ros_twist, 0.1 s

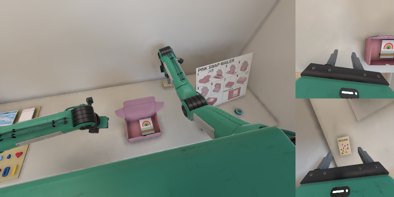R 727 -296 883, -4 -21 -98, -99 16 1, 85. L 425 168 932, 24 -1 -97, -17 -99 -4, 45. Base. Head -12 55. Camera 127 -14 1546, 56 -12 -82, -21 -98 0

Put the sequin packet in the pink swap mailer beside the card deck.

right_twist: {linear: {x: 0.005, y: -0.027, z: -0.182}, angular: {x: 0.00, y: 0.02, z: 0.09}}
right_gripper: {position: 0.075}
left_twist: {linear: {x: 0.000, y: 0.000, z: 0.000}, angular: {x: 0.00, y: 0.00, z: 0.00}}
left_gripper: {position: 0.045}
cmd_vel: {linear: {x: 0.000, y: 0.000}, angular: {z: 0.00}}
head: {pan: 0.00, tilt: 0.00}
